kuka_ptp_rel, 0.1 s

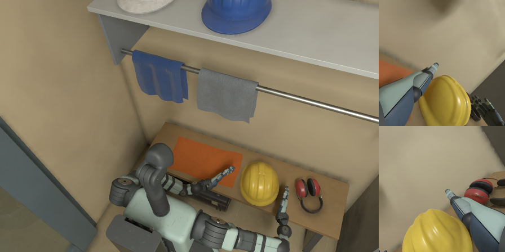R joints 35 62 75 63 -67 -17 4, 488 -373 581, 49 87 -1, 87 -49 -6, 24, tips 46 87 62, 22 118 84, 4 129 85, -15 122 82. L joints 47 12 68 76 -47 11 -31, 466 -152 588, 8 -100 -1, -100 -8 4, 25, tips 47 -87 62, 22 -120 81, 3 -128 86, -15 -122 82. Torso joints 492. Camera -287 -379 2149, 51 31 -80, 43 -90 -8

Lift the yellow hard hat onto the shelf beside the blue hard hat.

R: PTP_REL {A1 0.14, A2 -0.16, A3 -0.39, A4 -0.26, A5 -0.26, A6 0.13, A7 0.22}
R: GRIP(23.5)
L: PTP_REL {A1 0.04, A2 -0.03, A3 -0.08, A4 -0.05, A5 -0.05, A6 0.01, A7 0.07}
L: GRIP(24.8)
SET_torso({t1 -8.7})
